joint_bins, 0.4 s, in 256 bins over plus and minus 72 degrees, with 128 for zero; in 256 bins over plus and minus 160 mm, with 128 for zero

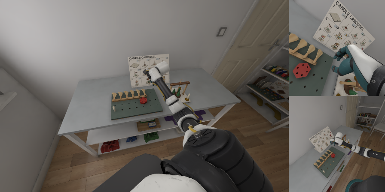R joints 27 36 91 21 -81 24, 542 -488 181, 3 -1 -100, 90 -43 3, 24, tips 15 28 124, 24 66 126, 6 67 125, -10 40 66, -21 39 59. Torso joints 361. Base. Head -36 45. Camera 71 -53 683, 56 -41 -72, -59 -81 1

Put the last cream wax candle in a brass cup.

131 113 137 144 120 88 64 128 128 128 128 128 128 128 128 128 128 128 128 128 128 128 128 128 128 128 128 128
